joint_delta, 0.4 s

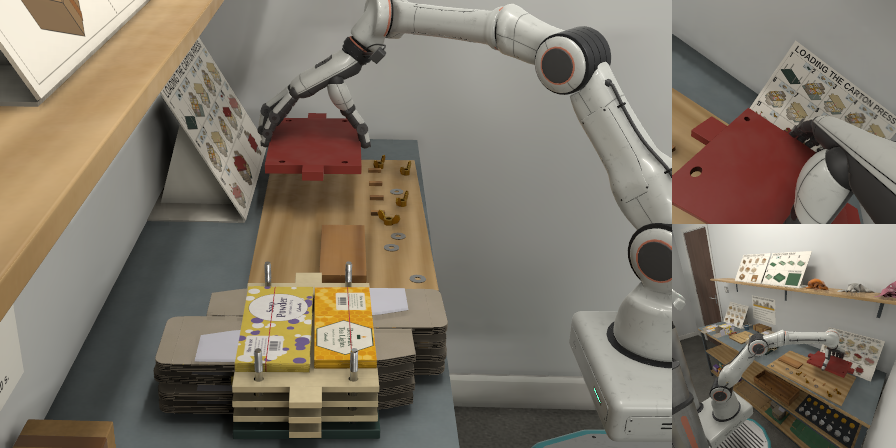R joints 43 33 61 9 72 -70, 662 -404 110, 1 4 -100, 100 -1 0, 136, tips 21 -33 165, 30 168 165, 6 168 167, -18 168 161, -39 153 142. Torso joints 273. Base. Camera 622 1372 759, 0 -91 -42, -100 0 1

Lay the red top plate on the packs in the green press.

R469445510465532544500t497511504i500486505m501490503r501496502l499504497 B500500500
